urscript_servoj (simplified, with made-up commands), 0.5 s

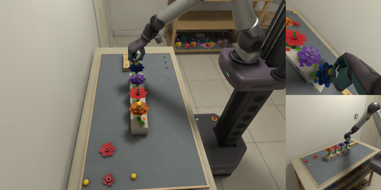R joints -3 37 -21 98 -107 -28 94, 615 -58 179, 1 0 -100, 97 25 1, 0, tips 17 40 106, 19 52 107, 7 44 75, -10 40 66, -21 39 59. Torso joints 728. Base. Camera 646 812 819, -6 -69 -72, -100 6 2
servoj([-0.0540, 0.6542, -0.3695, 1.7108, -1.8761, -0.4959, 1.6488])
rq_move(255)
set_thumb([0.017, 0.040, 0.106])
set_index([0.019, 0.052, 0.107])
set_middle([0.007, 0.044, 0.075])
set_ring([-0.010, 0.040, 0.066])
set_little([-0.021, 0.039, 0.059])
set_torso([0.728])
set_base([0.000, 0.000, 0.0000])

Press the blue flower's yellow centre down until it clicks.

servoj([-0.0412, 0.6727, -0.3514, 1.7147, -1.8463, -0.4833, 1.6124])
set_thumb([0.018, 0.046, 0.103])
set_index([0.020, 0.044, 0.104])
set_middle([0.007, 0.044, 0.070])
set_ring([-0.010, 0.040, 0.061])
set_little([-0.021, 0.040, 0.056])
